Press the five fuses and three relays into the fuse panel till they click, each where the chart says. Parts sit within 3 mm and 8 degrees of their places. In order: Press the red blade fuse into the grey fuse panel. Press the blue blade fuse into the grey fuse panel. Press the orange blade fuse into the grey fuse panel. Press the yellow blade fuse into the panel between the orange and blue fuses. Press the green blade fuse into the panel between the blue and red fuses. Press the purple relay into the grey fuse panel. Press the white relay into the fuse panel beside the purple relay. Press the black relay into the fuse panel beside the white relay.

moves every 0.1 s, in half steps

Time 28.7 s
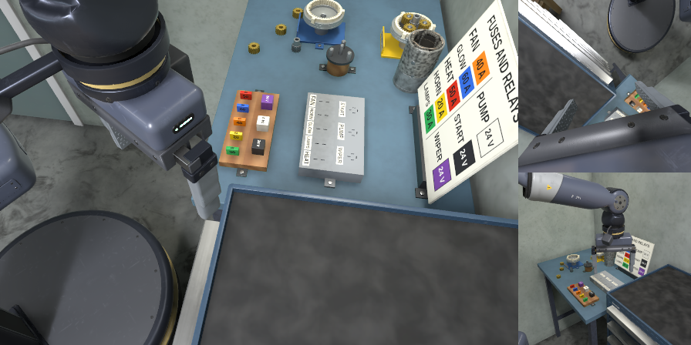C556 R478576305500600499424500566110e403488330

hold
B504497500
B515490500
B528482500
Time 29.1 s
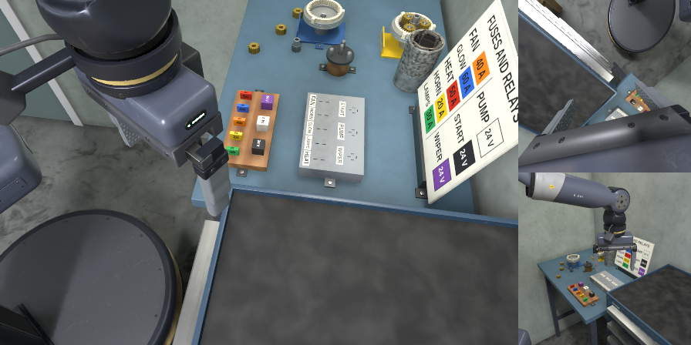C556 R482576306500600500424500566110e406488331

R507502503 B534478500
B531479500
B521486500
hold
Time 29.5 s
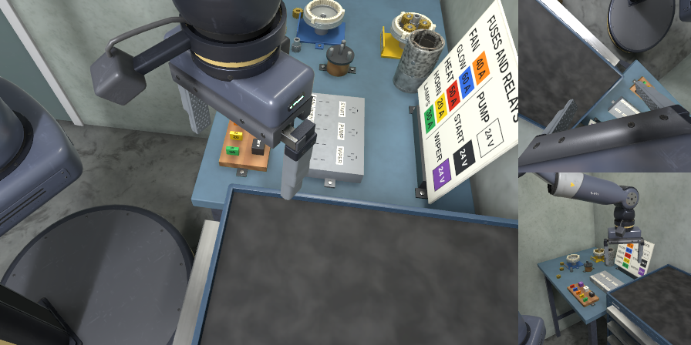C556 R497577310499600499424500566110e421488335

hold
hold
hold
hold
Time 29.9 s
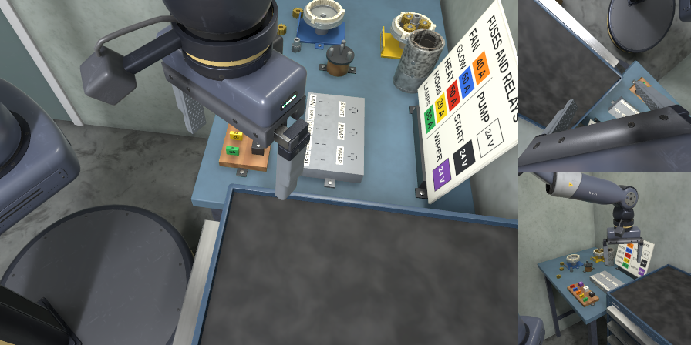C556 R496576310500600499424500566110e421488335

hold
hold
R498504516500506500460
R497510535500512500460
R496516560500518500460
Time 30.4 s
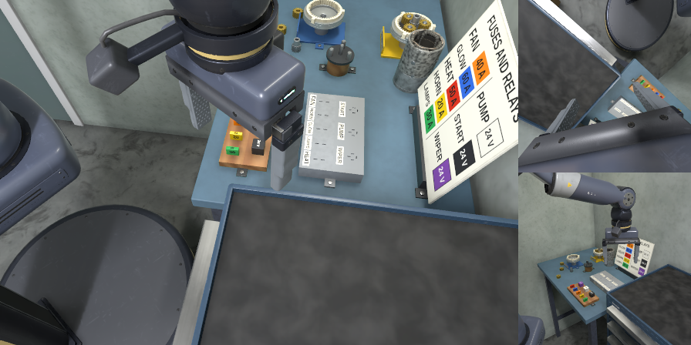C556 R496577313500600499428500569097e420488336

R495522577500522500460
R494528590500524500460
R494530597500526500460
R494534601502528499460
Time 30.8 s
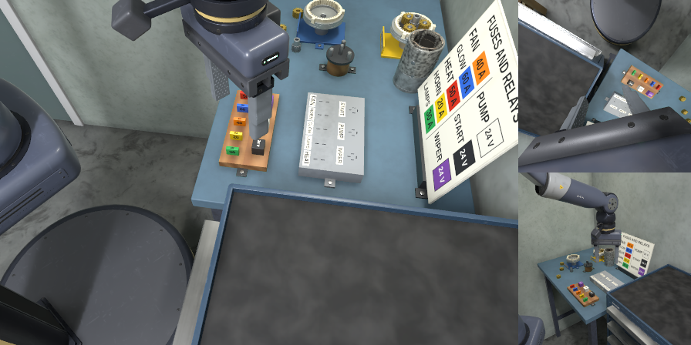C556 R495582330500600499439501579065e420487342

R494536601502528499462
R493538600501528502500
R495542599501528502500
R495544594502526499500
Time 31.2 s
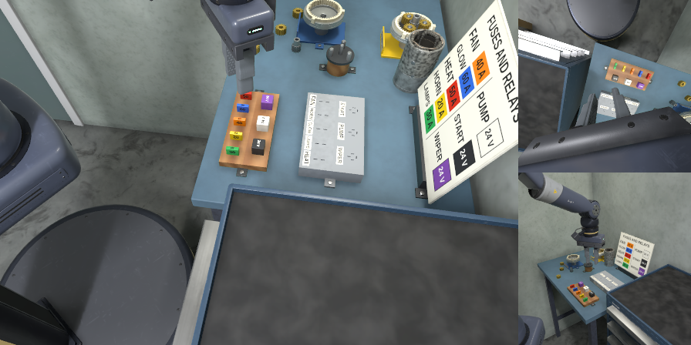C556 R494592354499600499459501591025e423489348

R495548594502526499500
R494552590502528499500
R496558586500528500500
R495566580501526502500
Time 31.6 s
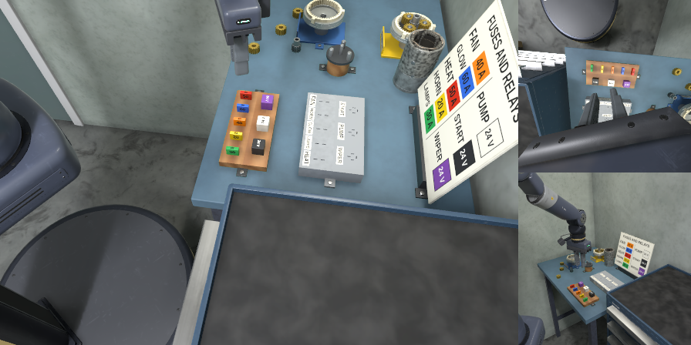C556 R494604375500600499479501598023e430492357

R496572574503526501500
R498578566502528499500
R498582559502528499500
R496580553502526499500
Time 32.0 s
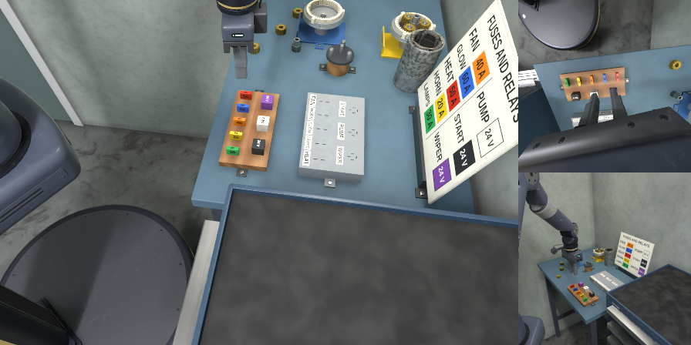C556 R493621390500600500500500600023e440501367

R497566543502524499500
R497550528500520500500
R498536516500514500500
R500518507
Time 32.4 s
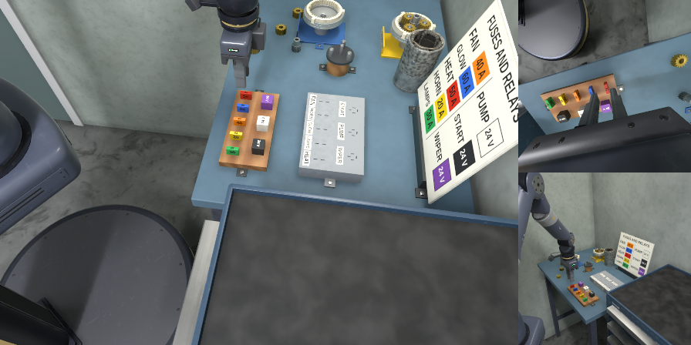C556 R493633397500600499515501599023e446508374

R498504501502502499500
hold
hold
hold
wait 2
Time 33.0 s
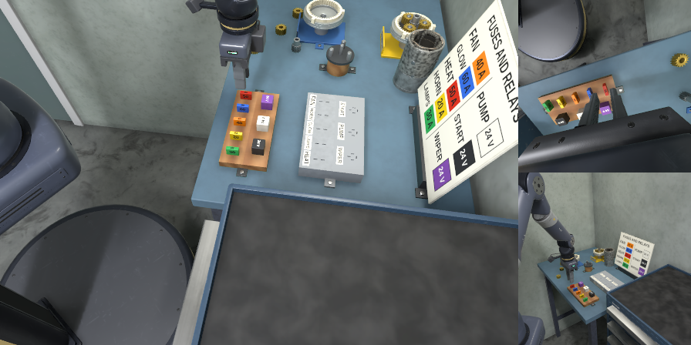C556 R493634398500600500516500599023e446508374

R501496497
hold
R499498498
hold
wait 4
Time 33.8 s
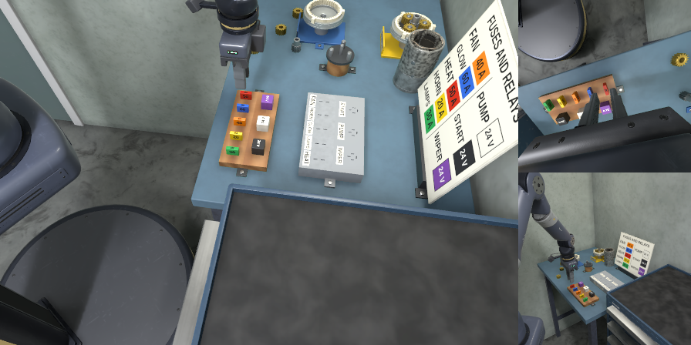C556 R493634397500600500516500599023e446508374

R502510499
R504524499
R506536501
R503542501
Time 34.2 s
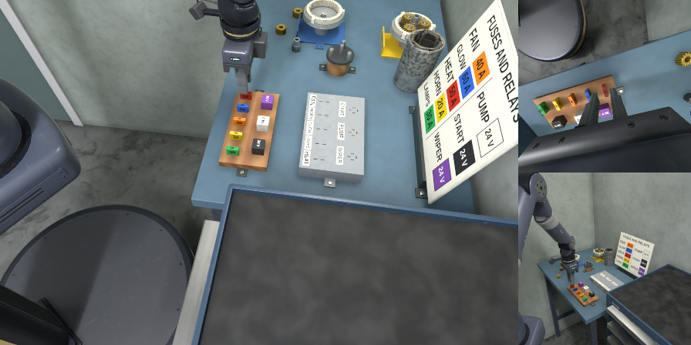C556 R494638398500600500516500599023e449511375

R502536499
R502526499
R499512498
hold
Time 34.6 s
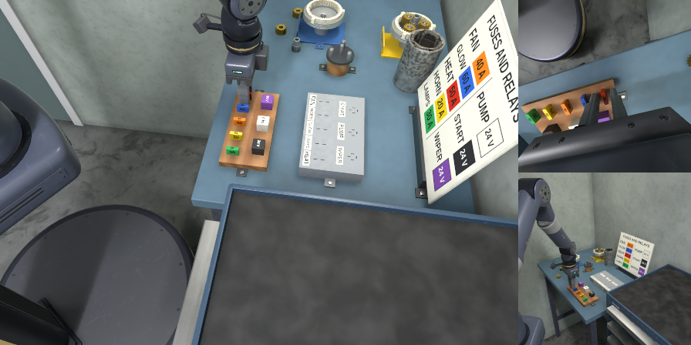C556 R494645398500600500516500599023e452515377

hold
R500498500500500500477
hold
hold
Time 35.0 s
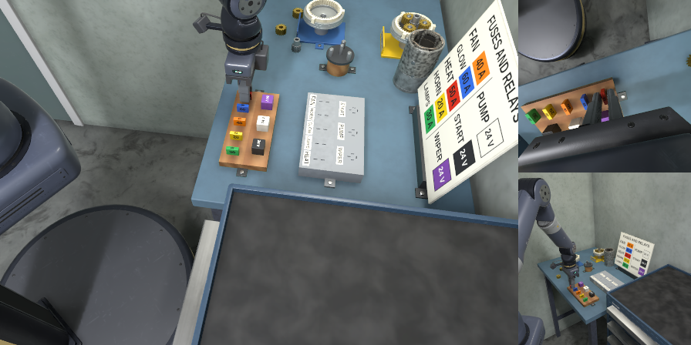C556 R494644398500600500516500599009e452515377

hold
R499500498
hold
R499498498
R499488498
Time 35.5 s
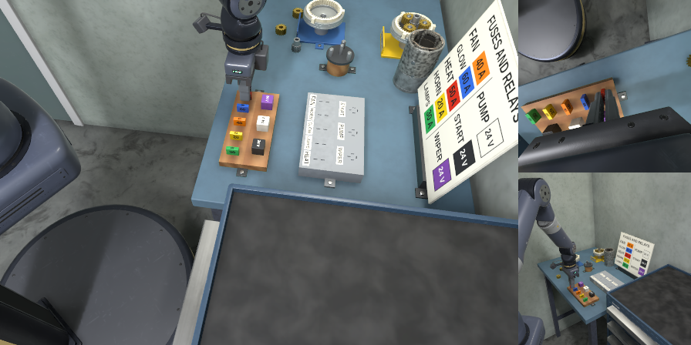C556 R494644398500600500516500599006e452515377

R499474498
R503460493
R510454486
R524464470
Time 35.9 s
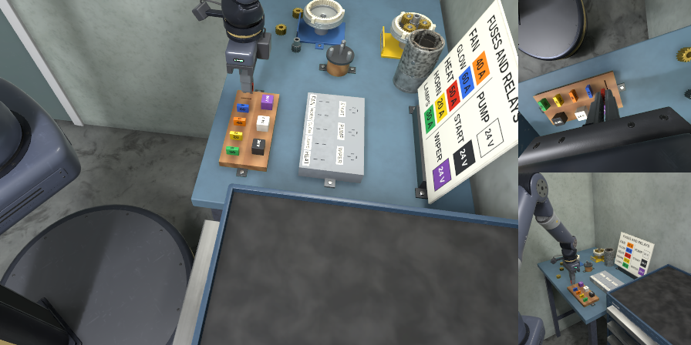C556 R496636395500600500515500599006e449510374

R539480453
R554492436
R562498426
R564498422500498500500
